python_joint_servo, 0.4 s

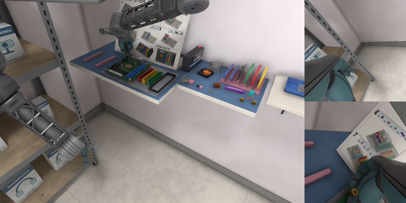R joints 53 13 -97 76 17 -62 89, 529 15 913, 0 -1 -100, 100 -1 0, 18, tips 15 30 125, 24 63 125, 6 64 125, -10 40 66. L joints -9 7 -83 44 -47 -63 145, 75 111 632, -1 0 -100, -88 -48 1, 96, tips 15 12 123, 21 -106 124, 4 -106 125, -13 -107 122. Torso joints 577. Camera -372 -267 1364, 76 11 -64, 15 -99 0
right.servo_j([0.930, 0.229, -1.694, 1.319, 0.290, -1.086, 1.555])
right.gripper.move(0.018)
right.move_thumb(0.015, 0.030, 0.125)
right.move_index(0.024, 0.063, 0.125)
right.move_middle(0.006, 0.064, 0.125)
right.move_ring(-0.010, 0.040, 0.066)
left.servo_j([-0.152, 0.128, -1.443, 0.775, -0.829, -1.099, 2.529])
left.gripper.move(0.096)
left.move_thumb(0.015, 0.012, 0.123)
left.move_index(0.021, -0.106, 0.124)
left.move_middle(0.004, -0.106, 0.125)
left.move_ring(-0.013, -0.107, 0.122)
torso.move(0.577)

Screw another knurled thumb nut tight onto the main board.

right.servo_j([0.941, 0.257, -1.708, 1.338, 0.303, -1.013, 1.494])
right.gripper.move(0.002)
right.move_thumb(0.016, 0.045, 0.121)
right.move_index(0.023, 0.055, 0.123)
right.move_middle(0.006, 0.056, 0.123)
right.move_ring(-0.010, 0.041, 0.065)
left.servo_j([-0.151, 0.126, -1.443, 0.769, -0.829, -1.097, 2.532])
